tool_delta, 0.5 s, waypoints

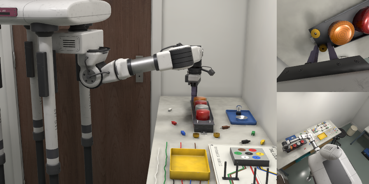R 273 474 1814, 0 100 -1, -28 -1 -96, 30. Base. Camera 1389, 0 24 97, 100 0 0

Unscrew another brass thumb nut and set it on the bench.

R500499501500499615470 B499500500
